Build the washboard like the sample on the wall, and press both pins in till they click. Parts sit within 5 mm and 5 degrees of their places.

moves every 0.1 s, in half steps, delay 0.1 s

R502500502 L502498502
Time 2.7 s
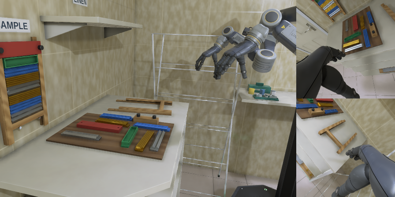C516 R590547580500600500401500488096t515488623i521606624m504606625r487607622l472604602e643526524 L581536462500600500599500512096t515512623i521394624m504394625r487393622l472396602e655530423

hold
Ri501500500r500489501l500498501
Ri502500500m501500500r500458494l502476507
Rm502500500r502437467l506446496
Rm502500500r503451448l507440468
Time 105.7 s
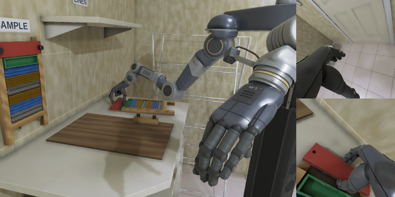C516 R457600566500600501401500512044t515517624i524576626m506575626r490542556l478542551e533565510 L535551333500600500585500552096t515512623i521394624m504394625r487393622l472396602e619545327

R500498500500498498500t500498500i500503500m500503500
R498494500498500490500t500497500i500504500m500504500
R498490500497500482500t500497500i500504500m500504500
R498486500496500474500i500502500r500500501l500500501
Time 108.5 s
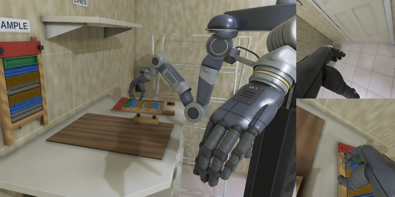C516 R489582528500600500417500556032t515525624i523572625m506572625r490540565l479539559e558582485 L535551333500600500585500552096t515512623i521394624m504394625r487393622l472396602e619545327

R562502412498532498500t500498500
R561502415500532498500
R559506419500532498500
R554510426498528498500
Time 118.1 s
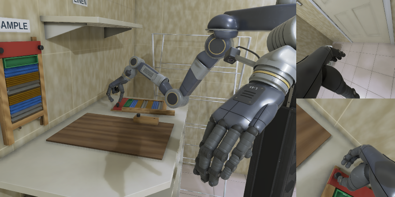C516 R456589544500600500401500511028t515525624i524568625m507568625r490542559l478541554e536571500 L535551333500600500585500552096t515512623i521394624m504394625r487393622l472396602e619545327

R500520502r500500503l500500503
R502526502r500500502l500500502
R504534499r500500502
R502544500t500502501
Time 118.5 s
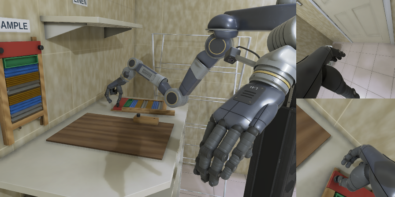C516 R455591544499600500401499512029t515524624i523569625m507568625r490541564l478540558e535571500 L535551332500600500585500552096t515512623i521394624m504394625r487393622l472396602e619545327

R502544500t501502501l501500501
R502542502
R500518502
R504504501
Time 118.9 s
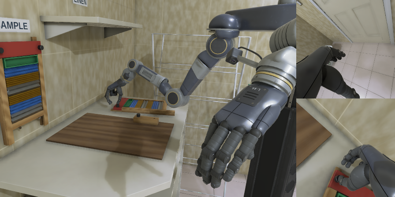C516 R455593544500600500401500512027t514526624i523569625m507568625r490541566l479539559e536571500 L536551332500600500585500552096t515512623i521394624m504394625r487393622l472396602e618545327

R508494501t502499501
R516488499
R528490497
R532498497t499500500
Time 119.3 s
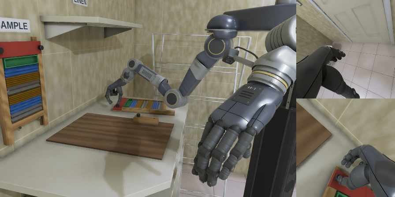C516 R456592544500600500401501511028t516526625i523569625m507568625r490541566l479539559e536571500 L535551333500600500585500552096t515512623i521394624m504394625r487393622l472396602e618545327

R522502496
hold
hold
hold
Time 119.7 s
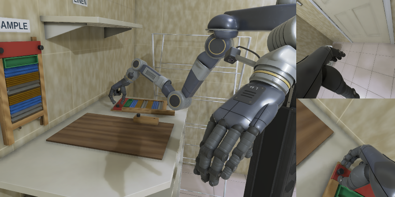C516 R460592543500600500401500511028t515526625i523569625m507568625r490541566l479539559e539573498 L535551333500600500585500552096t515512623i521394624m504394625r487393622l472396602e619545327

R500510502t500506499i500496500m500497500
R500518502t500507499i500495500m500496500
R502516502i500495500m500496501
R502508502t500504500i500495500m500496500
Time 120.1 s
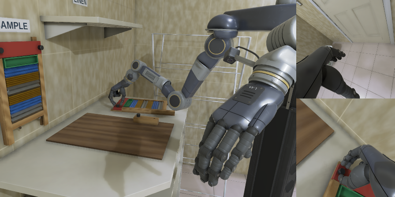C516 R460595544500600500401500511020t515530624i523565625m507566625r490541566l479539559e539573498 L535551333500600500585500552096t515512623i521394624m504394625r487393622l472396602e619545327

Rt500498500i500495500m500495500
Ri500495500m500495500
Ri500495500m500495500
Ri500499500m500495500
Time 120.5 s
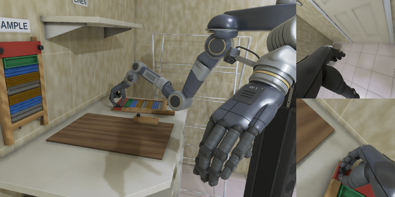C516 R460596544500600500401500512015t515530624i524560626m507560625r490541566l479539559e540574498 L535551333500600500585500552096t515512623i521394624m504394625r487393622l472396602e619545327

R504494499t500501500i500498499m499499499
R504492499t501508498i499495498m499497498r500500499l500500499
Rt501514496i499492497m499494496r500500497l500500497
R502494500500500500500t501511497i499493498m500495498
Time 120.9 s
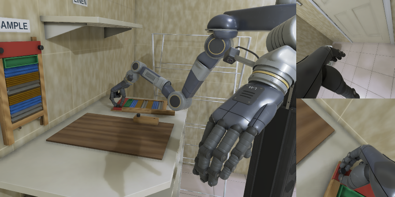C516 R460595544500600500401500511012t515531624i524558625m506558625r490541565l479539559e540574498 L535551333500600500585500552096t515512623i521394624m504394625r487393622l472396602e619545327

Rt501512497i499493498m500495498r500500497l501500497
Rt501513496i498492497m500494497r500500497
Rt501511497i498494498m500495498r500500498
R502498500t500503499i499498499m500498499r500500501l500500501
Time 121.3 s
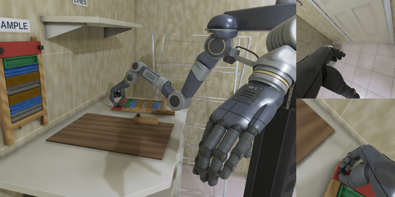C516 R460595544500600500401500511010t515532624i524557625m506557625r490541561l479539555e539573498 L535551333500600500585500552096t515512623i521394624m504394625r487393622l472396602e619545327

R502502500t500499500i500501500m500501500
Rt500498500i501502500m500503500
R504496499t500497500i500504500m500504500
R504482499t500496500i500504500m500505500
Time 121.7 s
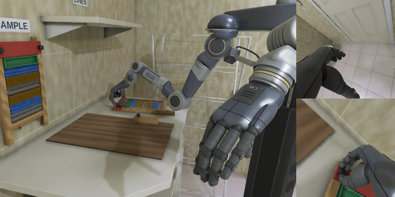C516 R460595544500600500401500511014t515530624i524559626m506558625r490541562l479539556e540574498 L535551333500600500585500552096t515512623i521394624m504394625r487393622l472396602e619545327

R505464495t500491500i500512500m500512500r500500502l500500502
R520450476t500494500
R535448455r500500502
R548462439r500500502l500500501
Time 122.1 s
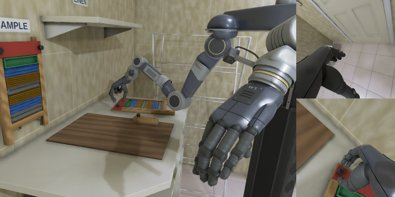C516 R462587540500600500401500511033t515522624i524571626m506571625r490541564l479539558e539573498 L535551333500600500585500552096t515512623i521394624m504394625r487393622l472396602e619545327

R555476430t500499501l500500501
R558488425
R560496423
R558500423
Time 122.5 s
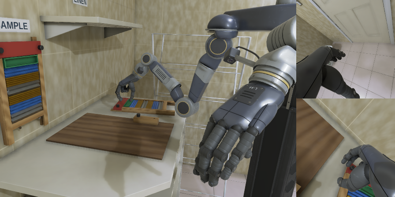C516 R474582524500600500401499512036t514521625i524572626m506572625r490540566l478539559e547578491 L535551333500600500585500552096t515512623i521394624m504394625r487393622l472396602e619545327

R558502425
R555506430
R550508437
R537512455
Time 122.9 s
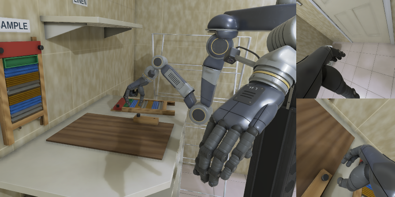C516 R486583508500600500401500512036t514521625i524572626m506572625r490541566l478539559e562583484 L535551333500600500585500552096t515512623i521394624m504394625r487393622l472396602e619545327

R520514474
R509510490
hold
hold
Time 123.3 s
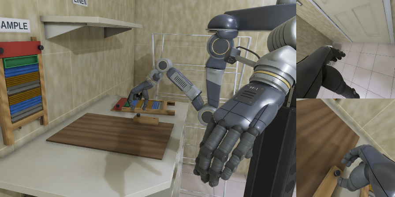C516 R490585503500600500401500512036t514521625i524572626m506572625r490541566l478539559e571584481 L535551333500600500585500552096t515512623i521394624m504394625r487393622l472396602e619545327

hold
hold
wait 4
R502510502t501507500i499494500m500496501
R502522502
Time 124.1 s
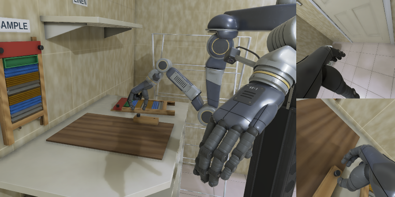C516 R490585503500600500401500511036t514521625i524572626m506572625r490541566l478539559e571584481 L535551333500600500585500552096t515512623i521394624m504394625r487393622l472396602e619545327

R504530501t500507499i500494500m500495500
R502530502t500506500i500494500m500494500
R502522500t500505500i500494500m500494500
R502514500t500504500i500494500m500495500
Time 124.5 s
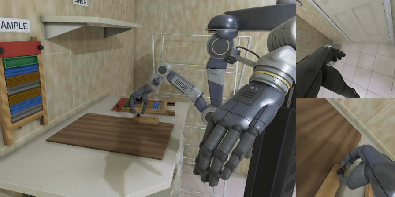C516 R491591503500600500401500511020t515530624i524564626m506566625r490541566l478539559e576584480 L535551333500600500585500552096t515512623i521394624m504394625r487393622l472396602e619545327

Rt500505500i500494500m500494500
Rt500501500i500499500m500494500
Rm500497499
Rt501509497i499495498m500497498r500500499
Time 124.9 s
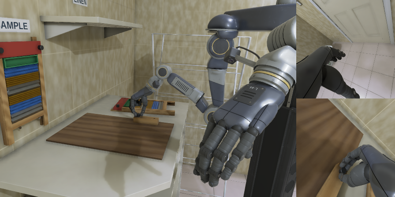C516 R491593503500600500401500511012t515532625i524560626m507560626r490541566l478539559e577583480 L535551333500600500585500552096t515512623i521394624m504394625r487393622l472396602e619545327

Rt501515495i499491497m499496497r500500497l501500498
hold
Rm500494498r500500497l501500497
Rt501513496r500500497
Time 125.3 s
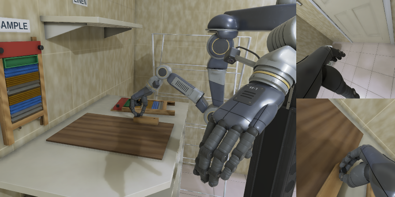C516 R491593503500600500401500511010t515534624i524559626m506559625r490540564l479539558e577583480 L535551333500600500585500552096t515512623i521394624m504394625r487393622l472396602e619545327

R500496502m500494497l500500498
R500482502r500500497l500500498
R500466502t502514496l500500498
R499452508i498492497r500500497l500501498
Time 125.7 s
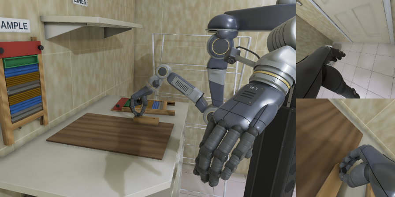C516 R491592503500600500401500511010t515534624i525558625m506559625r491540560l479539555e576583480 L535551333500600500585500552096t515512623i521394624m504394625r487393622l472396602e619545327

R497444519t502515495m500493497l500501498
R490446546i498491497r499501498l500501498
R480456574
R475470590t502516495m499493497l500501499
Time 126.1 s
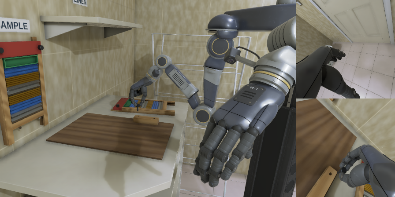C516 R489580508500600500401500512009t515534624i525558625m507559625r490541557l479541552e564583483 L535551332500600500585500552096t515512623i521394624m504394625r487393622l472396602e619545327

R474482596t502517494i497491497r500501499e435480546
R474490598i497490497m499492497
R474494600r500502499
R474498598
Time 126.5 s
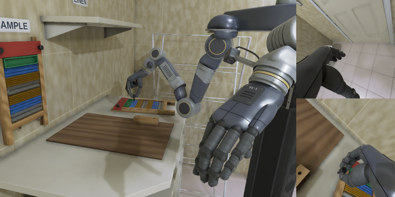C516 R483576529500600499401501511009t515535624i524559626m506559625r490542556l478542551e548578493 L535551333500600500585500552096t515512623i521394624m504394625r487393622l472396602e619545327

R474498598
R472498600
R472498600
R474500598
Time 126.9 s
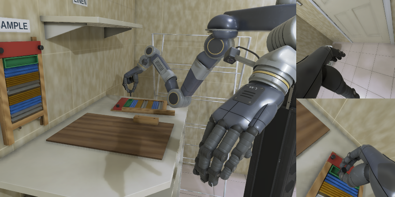C516 R476576551500600499401501511009t515535624i524559626m506559625r490543556l478542551e538571504 L535551333500600500585500552096t515512623i521394624m504394625r487393622l472396602e619545327

R474502598
R476504595502502502500
R475510593
R476522585
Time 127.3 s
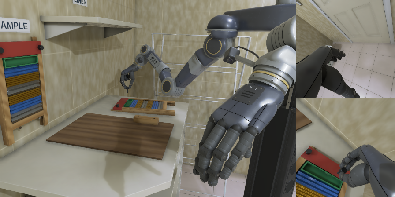C516 R470576573500600499401501511009t515535624i524559626m506559625r490543556l478542551e532560517 L535551333500600500585500552096t515512623i521394624m504394625r487393622l472396602e619545327

R480532572
R489536544
R497534517
R500522502
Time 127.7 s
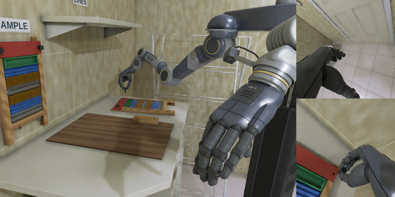C516 R466583589500600499401501512009t515535624i524559626m506559625r490543556l478542551e530551526 L535551333500600500585500552096t515512623i521394624m504394625r487393622l472396602e619545327

hold
hold
hold
hold
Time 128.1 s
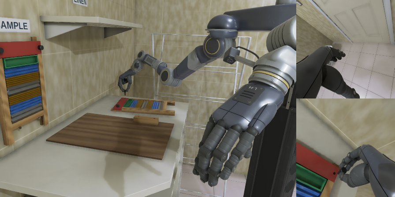C516 R465586589500600500401500512009t515535624i524559626m506559625r490543556l478542551e531552526 L535551333500600500585500552096t515512623i521394624m504394625r487393622l472396602e619545327

hold
R504498497
R504496497
hold
hold
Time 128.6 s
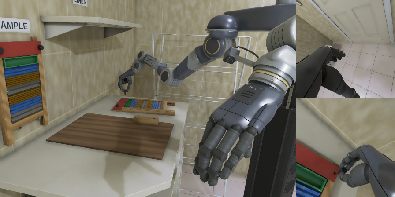C516 R465586589500600500401500512009t515535624i524559626m506559625r490543556l478542551e531552526 L535551333500600500585500552096t515512623i521394624m504394625r487393622l472396602e619545327

hold
R501508496
R501518494t501516495i498489496
R501518496
R502514498
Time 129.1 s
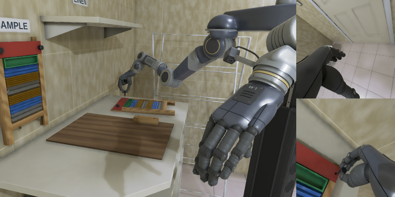C516 R465588588500600500401500512009t515535624i524558626m506559625r490543556l478542551e531553525 L535551333500600500585500552096t515512623i521394624m504394625r487393622l472396602e619545327

R502512500
R504510499
R504512499
R502514500
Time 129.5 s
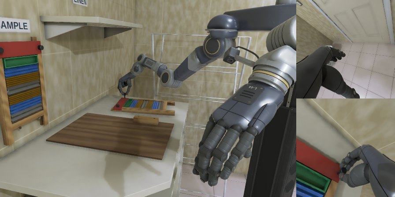C516 R465591588500600500401500512009t514534624i524558626m506559625r490543556l478542551e531554525 L535551333500600500585500552096t515512623i521394624m504394625r487393622l472396602e619545327

R502512500
R504514499
R504512499
hold
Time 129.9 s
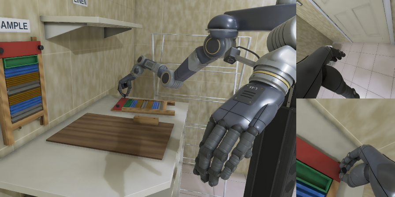C516 R465594588500600500401500512009t514534624i524558626m506559625r490543556l478542551e532554524 L535551333500600500585500552096t515512623i521394624m504394625r487393622l472396602e619545327

hold
R502502500t501513496i498492497m500495498
R502500500t500504499i499497499m500498499
R504498499t500499500i500501500m500501500
R504494499t500498500i500502500m500502500
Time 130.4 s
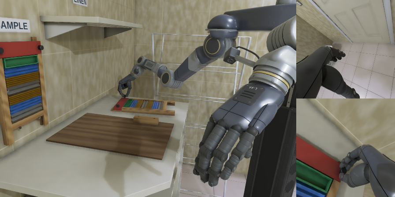C516 R465594588500600500401500512010t514534625i524558626m506559625r490543556l478542551e532554524 L535551333500600500585500552096t515512623i521394624m504394625r487393622l472396602e619545327

R500484500t500497500i500503500m500503500
R496472501t500496500i500504500m500504500
R484474503t501493500i500509500m500507500r500498504l500499501
R472488503t501495500i500507500r500499504l501498505
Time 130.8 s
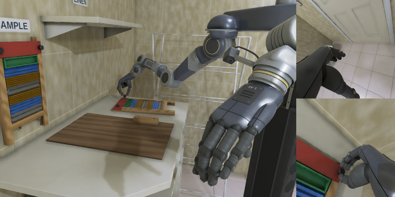C516 R464591588500600500401500512017t514530625i524562626m506563625r490543556l478542551e531553525 L535551333500600500585500552096t515512623i521394624m504394625r487393622l472396602e618545327

R478502502r500498507l500499504
R492510501r500500504l500499503
R500518500r500501503l500500502
R504526499m501500500r500500502
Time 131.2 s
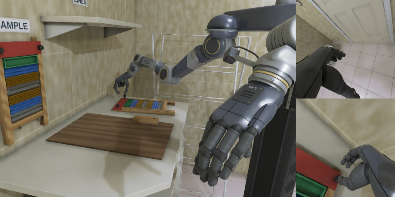C516 R460591589500600500401500512028t515525625i524569626m506568625r490541563l478540556e529549527 L535551333500600500585500552096t515512623i521394624m504394625r487393622l472396602e619545327

R504536499r500499503l501500502
R502542500
R502536500l500500502
R504534497t499501500
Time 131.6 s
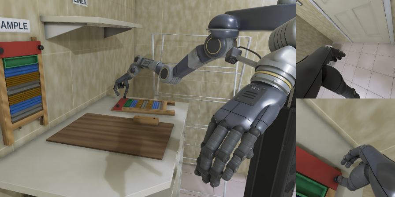C516 R460593589499600501401499512029t516525624i524569626m507568625r490540566l479539558e529549527 L536551332500600500585500552096t515512623i521394624m504394625r487393622l472396602e619545327

R504522497498500498500
R504506497
R508496497
R516490497
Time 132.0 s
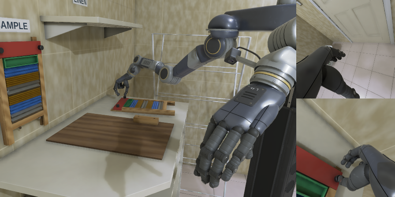C516 R460593589501600500401501512027t515526624i524569626m507568625r490540566l478540559e529549527 L535551332500600500585500552096t515512623i521394624m504394625r487393622l472396602e618545327

R526490496
R532496495
R522502496
hold
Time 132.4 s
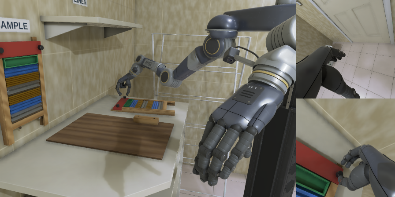C516 R464592588500600500401500512027t515526624i524569626m507568625r490540566l478540559e531553525 L535551333500600500585500552096t515512623i521394624m504394625r487393622l472396602e619545327

hold
R502498500
R504498499t500504500i499494500m500495500
R504506501t500505500i499493500
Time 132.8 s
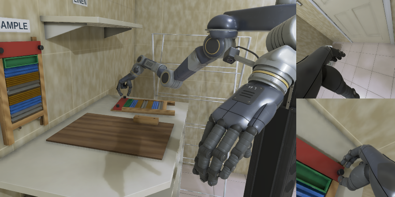C516 R465593588500600500401501512028t515526624i524569626m507568625r490540566l478540559e531554525 L535551333500600500585500552096t515512623i521394624m504394625r487393622l472396602e618545327

R504516501i500493499m500494500
R502516502500500502500t500504500i500493499m500494500
R502508502t500504500i500494500m500494500
R502502500t500504500i499500500m500494500
